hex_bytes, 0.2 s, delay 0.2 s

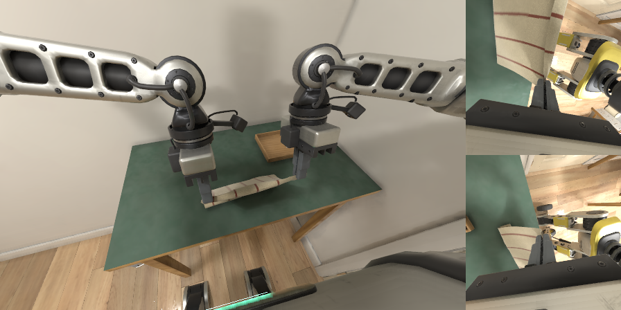R 152 290 208, 9 94 -31, 25 -33 -91, 2. L -53 290 151, 8 94 -32, 25 -33 -91, 2. Base. Head -12 48. Camera 474, 0 74 67, 100 0 0

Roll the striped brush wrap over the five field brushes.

7F88489C966B7FD7FAFF57FD8409C566D7F37FBFFF800800800800800
